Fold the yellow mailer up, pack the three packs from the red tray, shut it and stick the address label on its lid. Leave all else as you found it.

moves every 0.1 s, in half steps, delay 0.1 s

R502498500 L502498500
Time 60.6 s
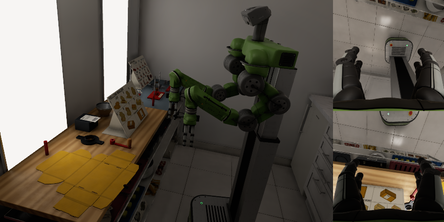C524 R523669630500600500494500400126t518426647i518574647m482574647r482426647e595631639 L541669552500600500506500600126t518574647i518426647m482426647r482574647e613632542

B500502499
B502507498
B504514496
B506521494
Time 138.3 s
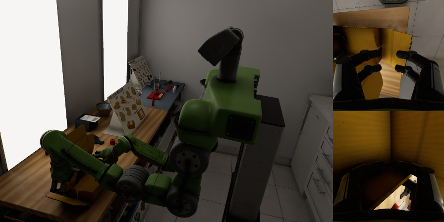C524 R423705522435574520430432523012t518486631i518514631m482514630r482486631e537680503 L415678451506597522472523407030t518523630i518477631m482477631r482523631e481642419

L501500504498500501500
L501500502
L497500499501496502500t500498501i500503500m500503500r500497500
Rr500499500 L485504493504472507500t500495501i500505500m500505500r500495500
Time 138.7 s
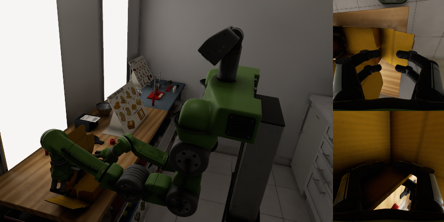C524 R423705523435573520430432523012t518486631i518514631m482514630r482486631e538680503 L415679451506597522472523407029t518522630i518477631m482477631r482523631e482642419

L470508487509446514500m500505500r500495500
L464508481513432519500i500505500m500505500r500495500
L465508478513430519500t500498500i500505500m500505500r500495500
L468508475513430519500t500498500r500496500e532550487
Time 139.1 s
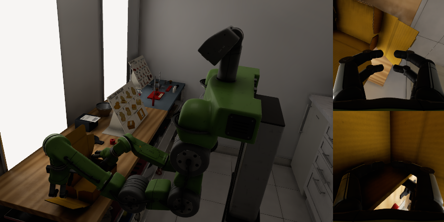C524 R423705522435574520430432523012t518486631i518514631m482514630r482486631e538680503 L407680447484595527510529405018t518518631i518483631m482483631r482517631e485654417

L468506473513430519500t500497500r500497500
L471506472513430521500t500499499i500503499m500503499r500497499
L473506471513430521500t500496497i500508496m500508496r500492496
L477508470513430519500t500500499i500501499m500501499r500498499
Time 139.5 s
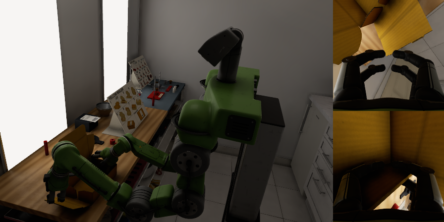C524 R423705522435574520430432523012t518486631i518514631m482514630r482486631e537681503 L400681441459589522549541423011t518515630i518488629m482488630r482512630e492663415

L481508469513430519500t500499501i500498501m500498501r500502501
Rr500500499 L483508468513430519500r500504502
L487514468513434519500
L492540482506458513500
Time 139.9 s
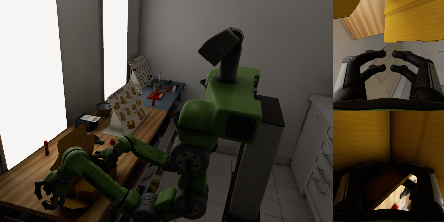C524 R423705522435573520430432523012t518486631i518514631m482514630r482486630e537681503 L396682435443582507571553454012t518514631i518486630m482487630r482513630e497668415

L500562500504482505500
L510536528506496500500
Rr500501501 L517488551510500499500
L521454569516502497500
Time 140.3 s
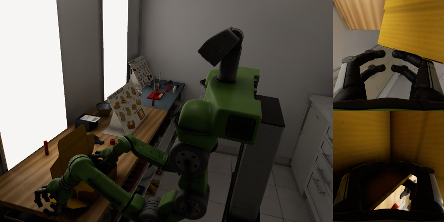C524 R423705522435573520430432523012t518486631i518514631m482514630r482486630e537681503 L397688437440580504574558467012t518514631i518486630m482486630r482514630e501671415

L525452580521502493500
L523456581523500494500
L522468577525500493500t500500499
L523480573525500492500
